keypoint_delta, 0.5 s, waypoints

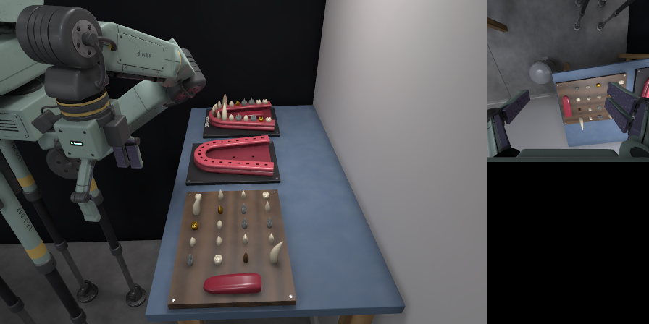R -219 348 395, 0 100 0, 13 0 99, 120. Camera 584, -1 59 80, 100 1 0

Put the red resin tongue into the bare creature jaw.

R605565484515501547486500455
